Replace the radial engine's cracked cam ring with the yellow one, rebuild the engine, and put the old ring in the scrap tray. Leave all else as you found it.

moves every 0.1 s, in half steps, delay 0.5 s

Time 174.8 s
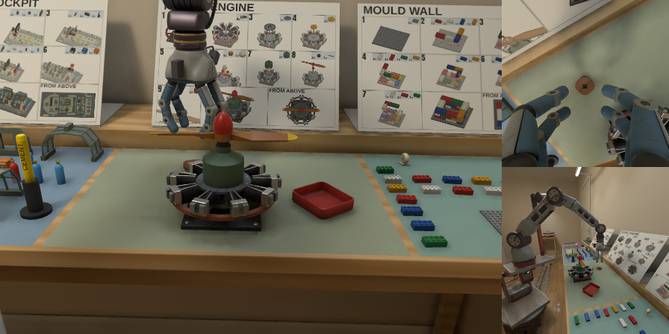C524 R471567450500600500590500457049t518468647i518532646m482532647r482468647e452450376

R500554500
R500540500
R500526500
R500512500
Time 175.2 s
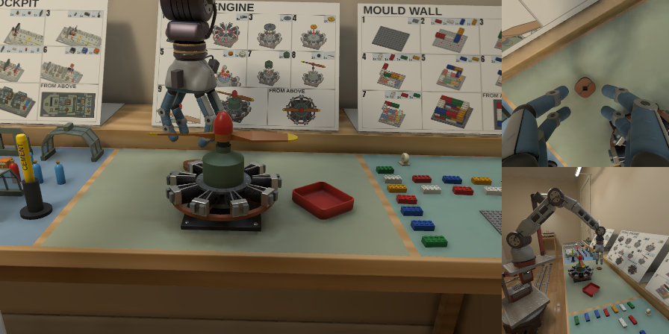C524 R471573450500600500590500457049t518468647i518532646m482532647r482468647e453453378

hold
hold
Rt500504500i500497500m500497500r500503500
Rt500507500i500493500m500493500r500507500
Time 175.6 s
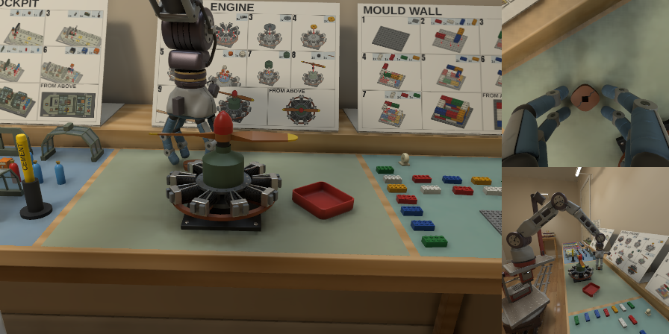C524 R471585450500600500590500457049t518468647i518532646m482532647r482468647e454459382

Rt500510500i500490500m500490500r500510500
Rt500510500i500488500m500488500r500512500
Rt500505500i500490500m500489500r500511500
Rt500505500i500495500m500496500r500505500
Rt500501500i500499500m500499500r500501500
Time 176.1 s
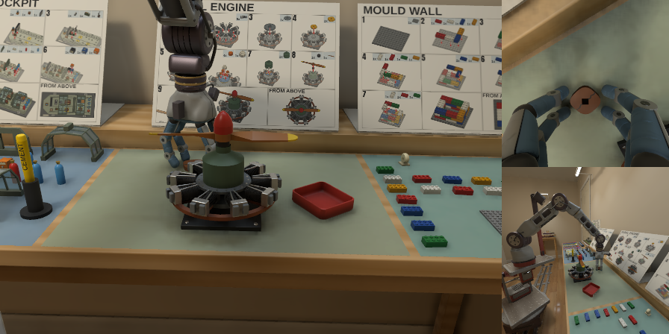C524 R471586450500600500590500457046t518470647i518532646m482532646r482468646e454459383

Rt500506498i500494498m500493498r500507498
Rt500510496i500487495m500487495r500513495
Rt500512495i500483493m500483494r500517494
R500498498
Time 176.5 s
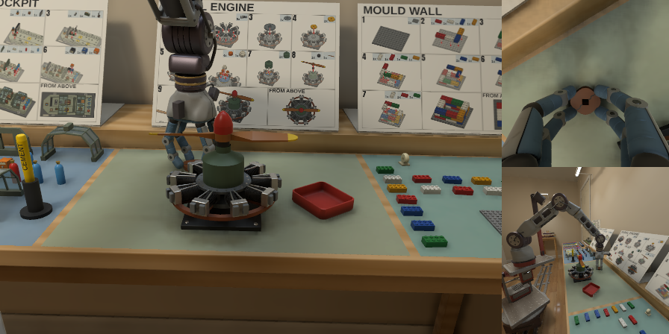C524 R471586450500600500590500457026t518479647i518521647m482522647r482478647e454459383

R500488498i500484495r500515495
R500470500i500485495
R500452500
R500446500
R500454500
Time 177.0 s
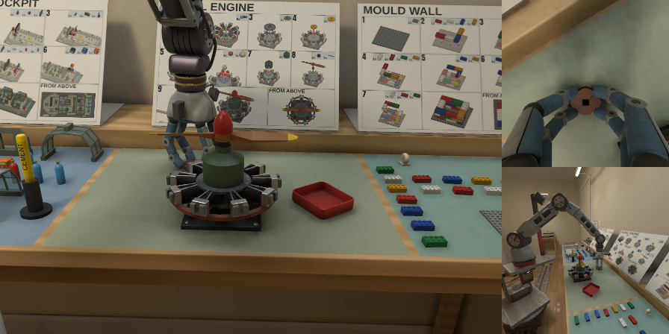C524 R471586450500600500590500457021t519482646i518519646m482520646r482480646e454459383

R500470500
hold
hold
hold
